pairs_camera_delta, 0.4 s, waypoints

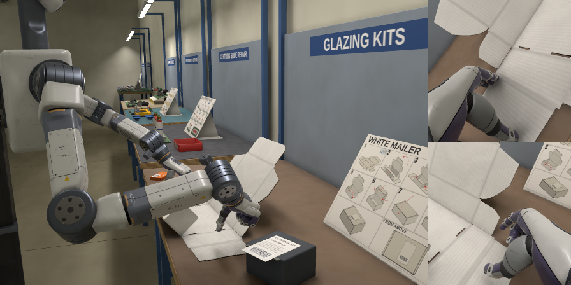R 53 216 1088, -23 79 57, 85 -12 51, 49, tips 14 3 124, 15 90 125, 6 43 75, -10 40 66, -21 39 60. L -124 190 1528, 6 98 19, -98 2 20, 96, tips 15 12 122, 21 -106 124, 4 -106 125, -13 -107 122, -28 -104 102. Base. Camera 480, -3 -98 -18

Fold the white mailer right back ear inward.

R: position x=+30 y=+24 z=+43 rotation rx=+0.1 ry=-0.9 rz=+0.2 grip=-1 thumb thumb_x=+0 thumb_y=+0 thumb_z=+0 middle middle_x=+0 middle_y=+0 middle_z=+0 little little_x=+0 little_y=+0 little_z=+0 | L: position x=-6 y=+21 z=+8 rotation rx=-0.1 ry=-0.5 rz=+1.4 grip=-9 thumb thumb_x=+1 thumb_y=-5 thumb_z=+1 middle middle_x=+1 middle_y=+11 middle_z=+2 | base forward=+0 left=+0 turn_left=+0.0
